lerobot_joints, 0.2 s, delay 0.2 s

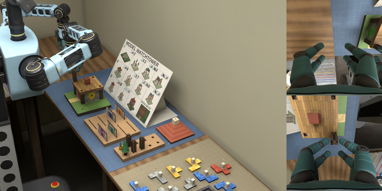R joints 102 -12 -98 86 -76 80 94, 316 152 162, -3 0 -100, -100 -5 3, 24, tips 19 -20 131, 19 20 131, -19 18 130, -19 -18 130. L joints 120 91 -113 136 -85 95 -42, 329 320 190, 0 0 -100, 5 -100 0, 50, tips 19 33 131, 19 -33 131, -19 -33 131, -19 33 131. Torso joints 692. Base. Camera -178 -1845 1305, 34 77 -54, 91 -41 0
{"right_j1.pos": 101.7, "right_j2.pos": -12.1, "right_j3.pos": -98.4, "right_j4.pos": 86.5, "right_j5.pos": -76.1, "right_j6.pos": 79.8, "right_j7.pos": 93.6, "right_grip.pos": 21, "right_thumb_x.pos": 18.6, "right_thumb_y.pos": -20.0, "right_thumb_z.pos": 131.1, "right_index_x.pos": 18.6, "right_index_y.pos": 19.8, "right_index_z.pos": 131.2, "right_middle_x.pos": -18.6, "right_middle_y.pos": 18.1, "right_middle_z.pos": 130.3, "right_ring_x.pos": -18.6, "right_ring_y.pos": -17.6, "right_ring_z.pos": 130.2, "left_j1.pos": 119.8, "left_j2.pos": 91.4, "left_j3.pos": -112.8, "left_j4.pos": 135.8, "left_j5.pos": -85.4, "left_j6.pos": 95.4, "left_j7.pos": -42.5, "left_grip.pos": 45, "left_thumb_x.pos": 18.6, "left_thumb_y.pos": 33.1, "left_thumb_z.pos": 131.0, "left_index_x.pos": 18.6, "left_index_y.pos": -33.0, "left_index_z.pos": 131.2, "left_middle_x.pos": -18.6, "left_middle_y.pos": -33.1, "left_middle_z.pos": 131.0, "left_ring_x.pos": -18.6, "left_ring_y.pos": 33.0, "left_ring_z.pos": 130.9, "t1.pos": 692.1, "forward.pos": 0.0, "left.pos": 0.0, "turn_left.pos": 0.0}

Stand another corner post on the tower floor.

{"right_j1.pos": 104.4, "right_j2.pos": -0.2, "right_j3.pos": -96.5, "right_j4.pos": 98.1, "right_j5.pos": -74.8, "right_j6.pos": 81.4, "right_j7.pos": 93.4, "right_grip.pos": 19, "right_thumb_x.pos": 18.6, "right_thumb_y.pos": -19.1, "right_thumb_z.pos": 130.6, "right_index_x.pos": 18.6, "right_index_y.pos": 18.4, "right_index_z.pos": 130.8, "right_middle_x.pos": -18.6, "right_middle_y.pos": 19.2, "right_middle_z.pos": 131.8, "right_ring_x.pos": -18.6, "right_ring_y.pos": -18.6, "right_ring_z.pos": 131.5, "left_j1.pos": 119.8, "left_j2.pos": 91.2, "left_j3.pos": -112.8, "left_j4.pos": 135.8, "left_j5.pos": -85.4, "left_j6.pos": 95.4, "left_j7.pos": -42.4, "left_grip.pos": 45, "left_thumb_x.pos": 18.6, "left_thumb_y.pos": 33.3, "left_thumb_z.pos": 131.7, "left_index_x.pos": 18.6, "left_index_y.pos": -32.5, "left_index_z.pos": 131.4, "left_middle_x.pos": -18.6, "left_middle_y.pos": -32.4, "left_middle_z.pos": 131.1, "left_ring_x.pos": -18.6, "left_ring_y.pos": 32.5, "left_ring_z.pos": 131.4, "t1.pos": 692.1, "forward.pos": 0.0, "left.pos": -0.1, "turn_left.pos": 0.0}
